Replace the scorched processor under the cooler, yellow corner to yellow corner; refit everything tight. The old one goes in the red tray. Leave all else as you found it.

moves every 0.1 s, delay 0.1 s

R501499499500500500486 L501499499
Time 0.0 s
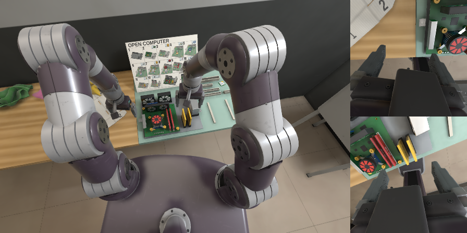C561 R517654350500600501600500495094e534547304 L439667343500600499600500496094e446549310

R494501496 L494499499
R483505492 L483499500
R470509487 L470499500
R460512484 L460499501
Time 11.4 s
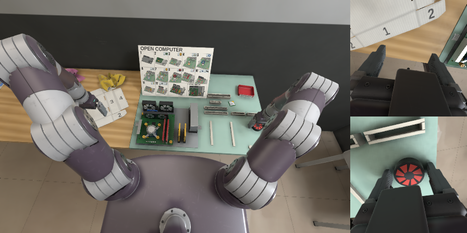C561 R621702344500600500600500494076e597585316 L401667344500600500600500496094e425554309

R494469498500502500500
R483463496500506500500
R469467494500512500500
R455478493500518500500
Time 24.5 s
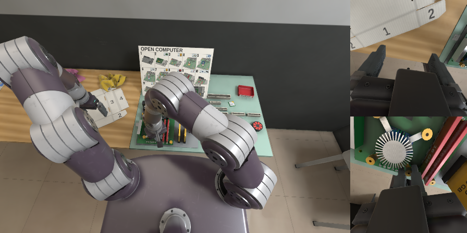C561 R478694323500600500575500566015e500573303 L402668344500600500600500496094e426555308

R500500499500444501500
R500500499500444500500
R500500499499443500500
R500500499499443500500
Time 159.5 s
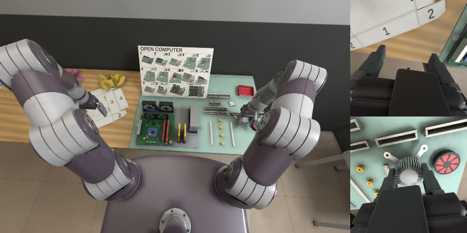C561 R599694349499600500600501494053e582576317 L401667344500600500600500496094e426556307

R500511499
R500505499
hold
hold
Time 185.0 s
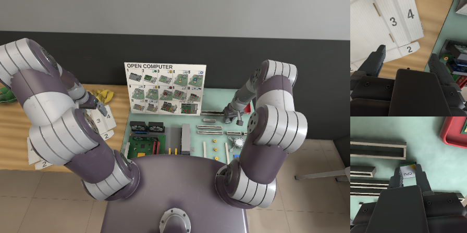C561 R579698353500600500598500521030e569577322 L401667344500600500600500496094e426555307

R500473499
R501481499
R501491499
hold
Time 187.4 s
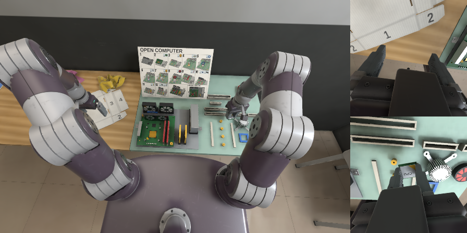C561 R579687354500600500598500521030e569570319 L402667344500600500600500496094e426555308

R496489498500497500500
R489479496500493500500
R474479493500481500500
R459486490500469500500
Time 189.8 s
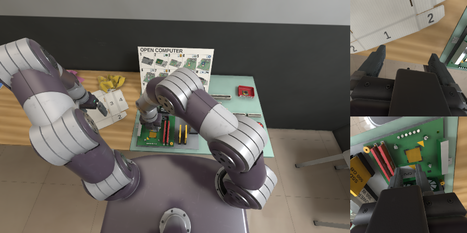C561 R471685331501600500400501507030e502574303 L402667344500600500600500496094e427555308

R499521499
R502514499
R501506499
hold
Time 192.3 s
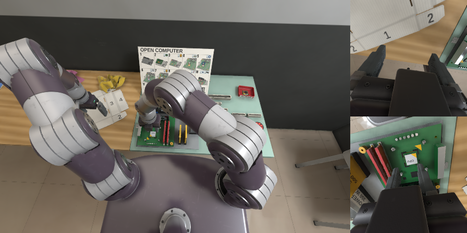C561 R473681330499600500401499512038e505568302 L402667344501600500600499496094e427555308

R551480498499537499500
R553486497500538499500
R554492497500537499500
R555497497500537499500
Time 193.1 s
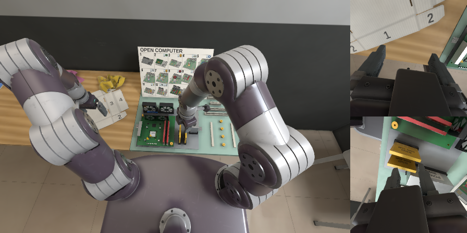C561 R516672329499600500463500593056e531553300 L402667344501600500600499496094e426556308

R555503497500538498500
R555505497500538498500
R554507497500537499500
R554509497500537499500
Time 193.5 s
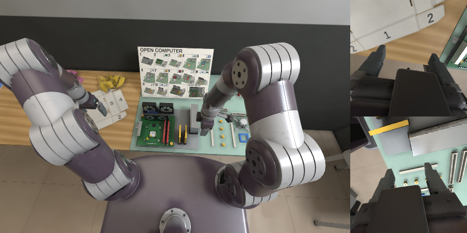C561 R542674329499600500523500597066e547552303 L402667344501600500600499496094e426556308

R554509497500538499500
R554509498500538499500
R554509497500538499500
R555509497499537498500
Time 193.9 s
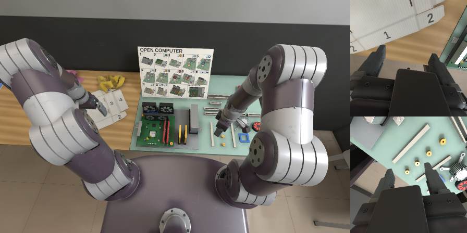C561 R564678329499600500571501571066e562556305 L402667344500600500600500496094e426556308

R555509498499537498500
R554509498500538499500
R554509498500538499500
R547516498500532498500
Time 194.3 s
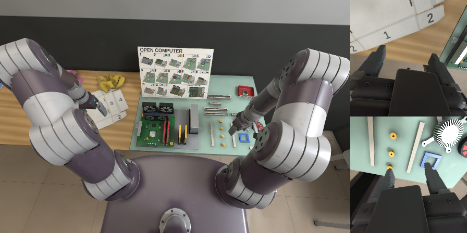C561 R587682328499600500597501523066e577561305 L401667344500600500600500496094e426556307

R533527498500521498500
R519531498500511499500
R508527499500505499500
R502517499
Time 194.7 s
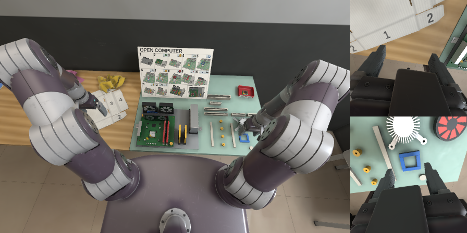C561 R598691328499600500600501497066e584569308 L401667344500600500600500496094e426556308

hold
R500501498
hold
hold
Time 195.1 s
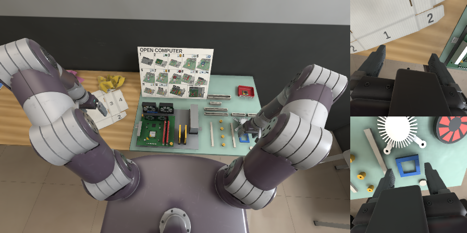C561 R599696328500600500600500496066e586572309 L401667344500600500600500496094e426556307

hold
R500506499
R500512497
R500513497
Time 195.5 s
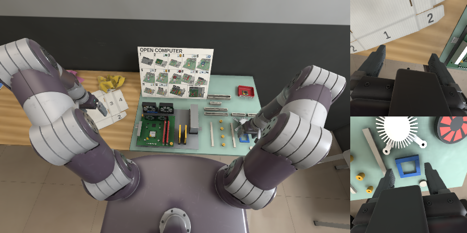C561 R599698328500600500600500496066e586573309 L401667344500600500600500496094e426556308

R500511498
R500510499
R500508499
R500504499
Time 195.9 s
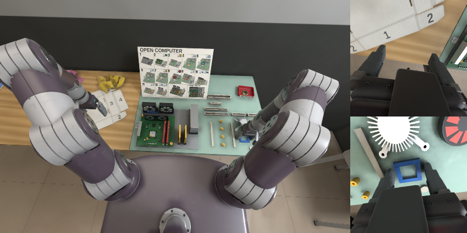C561 R599703327500600500600500495066e587578311 L401667344500600500600500496094e426556308

hold
R500501499500500500460
R500501499500500500460
R500501499500500500460
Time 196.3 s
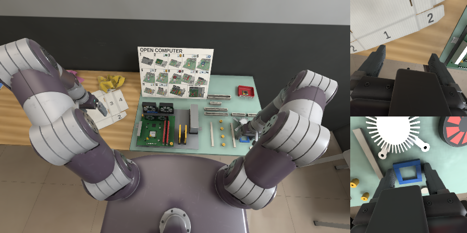C561 R599703328500600500600500496051e588579311 L402667344500600500600500496094e426556308

R500501499500500500490
R500501499500500500490
R500501499500500500490
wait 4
R500488498
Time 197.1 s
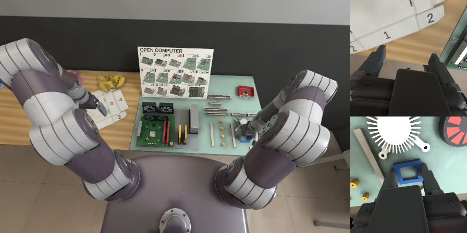C561 R599703328500600500600500496051e588579312 L402667344500600500600500496094e426556308

R500473498
R498458499
R492452499
R474461500
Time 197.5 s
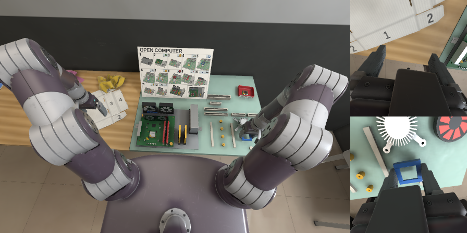C561 R598691327501600501600499495051e582566306 L401667344500600500600500496094e426556307

R456475501
R447485501
R444489501
R444490500
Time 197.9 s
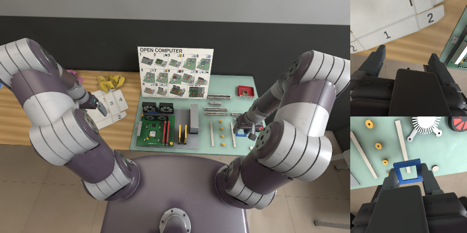C561 R583681328501600500600499495051e572559305 L402667344500600500600500496094e426556308

R444490500
R444490500
R444490501
R444490501
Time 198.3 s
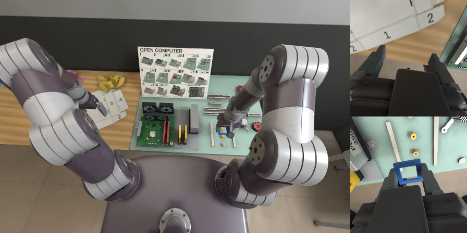C561 R556676328501600500600499495051e552553304 L402667344500600500600500496094e426556308

R444490501
R443491500
R443492501
R443495501
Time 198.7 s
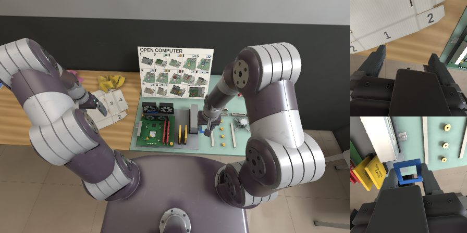C561 R532673329501600500600499495051e537552301 L402667344500600500600500496094e426556308

R443498501
R443499501
R443500500
R443502500
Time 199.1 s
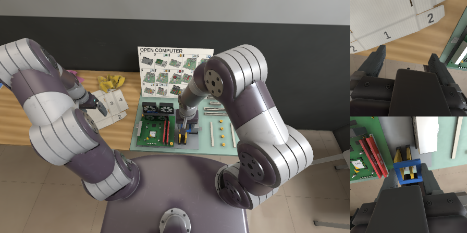C561 R508672329501600500600499495051e524555300 L402667344500600500600500496094e426556308

R444505501500500501500
R445511501
R447517501
R451524501
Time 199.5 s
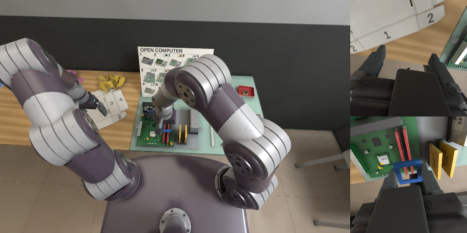C561 R487675330501600500600499495051e514560301 L402667344500600500600500496094e426556308

R458529500
R475531499
R490529499
R499522499
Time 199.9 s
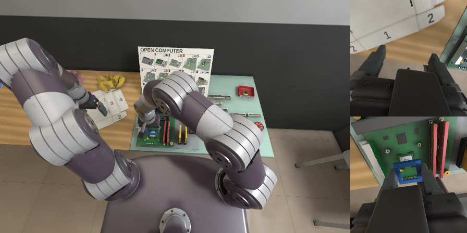C561 R471686330501600500600499495051e502573303 L402667344500600500600500496094e427555307

R500514499
R501507499
hold
hold
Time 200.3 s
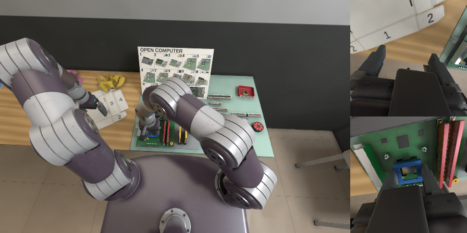C561 R470694330500600500600500495051e500579304 L402667344500600500600500496094e427555307

hold
R500505499
R500511499
R501512499
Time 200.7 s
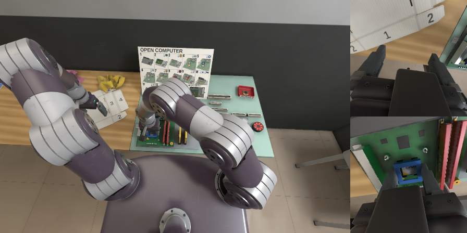C561 R469696330500600500600500495051e499581305 L402667344500600500600500496094e427555308

R501509499
R501505499
hold
hold
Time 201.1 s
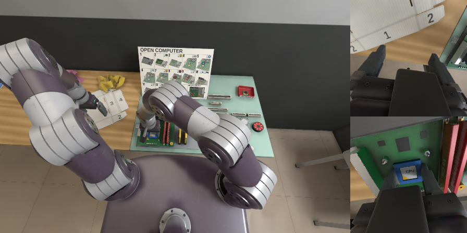C561 R469699330500600500600500495051e498583305 L402667344500600500600500496094e427555308

hold
R501500499500500500515
hold
hold
hold
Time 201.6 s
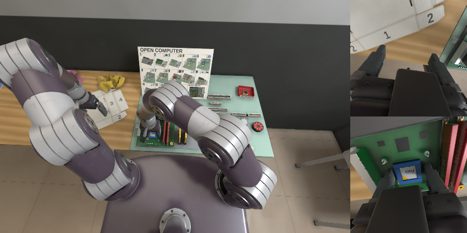C561 R470699330500600500600500495066e498583305 L402667344500600500600500496094e426556308

R500493499
R500480499
R503466500
R508455500
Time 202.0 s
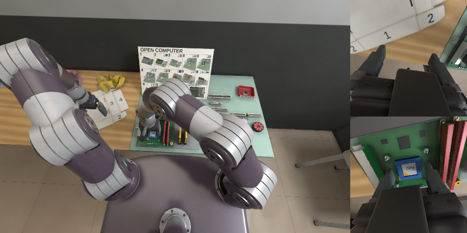C561 R470691330499600500600501495066e501577304 L402667344500600500600500496094e427555307

R519455501
R535463503
R547474505
R553481506
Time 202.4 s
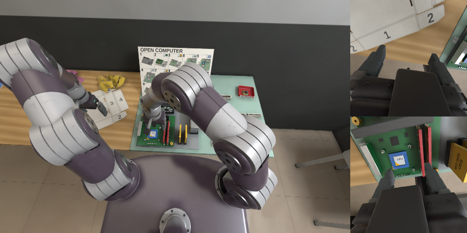C561 R480677332499600500600501495066e508565302 L402667344501600500600499496094e427555308

R555486506
R557492506
R557497506
R557499506
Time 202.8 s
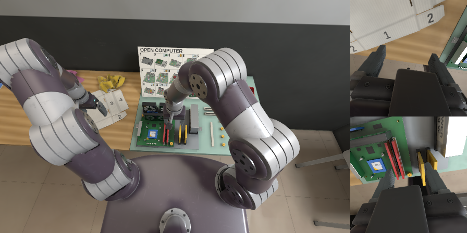C561 R506672336499600500600501495066e525556303 L402667344501600500600499496094e426556308

R557500506500500499504
R557500506
R557501506
R557504506
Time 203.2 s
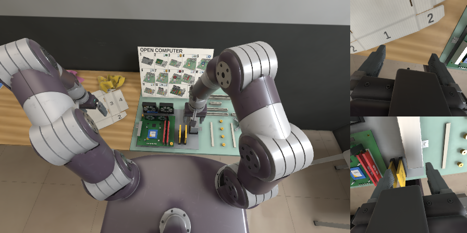C561 R526672338499600500600501495070e535554305 L402667344501600500600500496094e426556307

R557506506
R557508506
R557509506
R556509506
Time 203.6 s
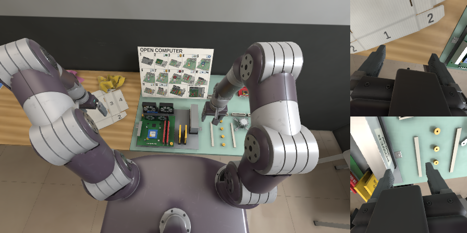C561 R550675342499600500600501495070e549555308 L402667344500600500600500496094e426556308

R556509506
R557509506
R557509506
R556508506
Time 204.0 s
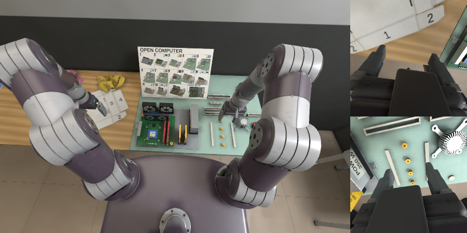C561 R573679345499600500600501495070e563560312 L402667344500600500600500496094e426556307

R555508506500500499500
R553509506
R542511504
R525514502
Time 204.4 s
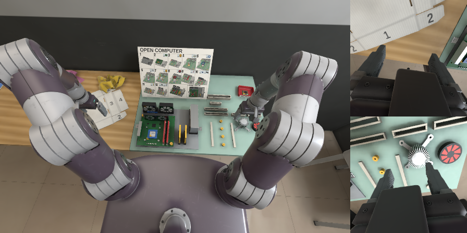C561 R597683348499600500600501495070e579568314 L401667344500600500600500496094e426556307

R511513500
hold
hold
hold
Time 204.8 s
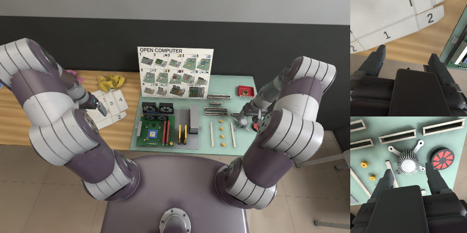C561 R600687348500600500600500495070e581571315 L401667344500600500600500496094e426556307

hold
R501508499
R501515500500501500500
R500518500
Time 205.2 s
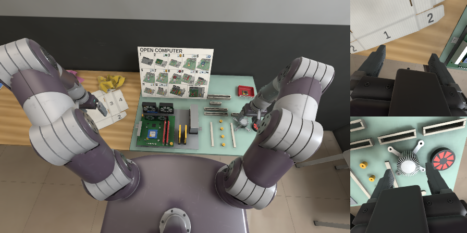C561 R600690348500600500600500495070e582574316 L401667344500600500600500496094e426556308

R499517499
R500515499
R500512499
R500507498
